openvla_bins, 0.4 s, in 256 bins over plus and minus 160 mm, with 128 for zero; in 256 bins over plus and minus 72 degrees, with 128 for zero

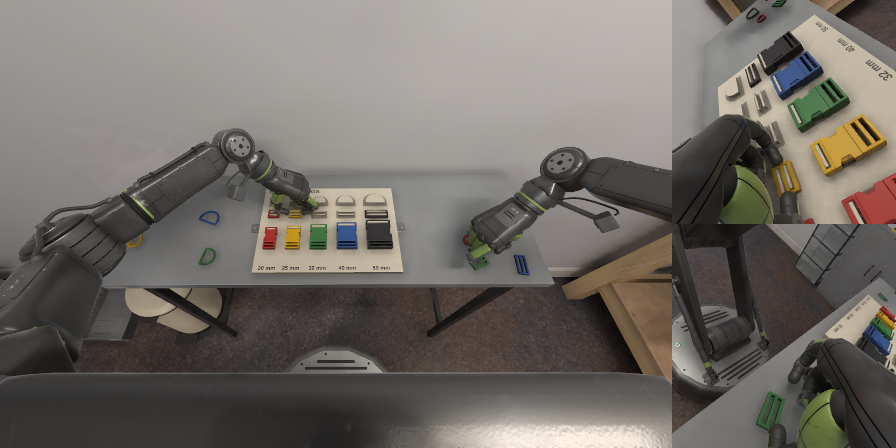R 327 74 592, 3 65 76, -92 32 -23, 28, tips 16 17 107, 16 77 108, 6 44 74, -10 40 66, -21 39 59. L -101 -24 679, -2 60 80, -100 0 -3, 17, tips 17 -25 107, 17 -68 108, 6 -45 64, -10 -42 57, -22 -42 52. Base. Head 0 57. Camera 569, 0 -54 -84

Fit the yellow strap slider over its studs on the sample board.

128 140 148 128 128 128 75 128 128 128 128 128 128 128 128 128 128 128 128 128 128 128 128 127 128 128 128 128 56 128 131 128 128 124 128 128 128 128 128 128 128 128 128 128 128 128 128 128 128
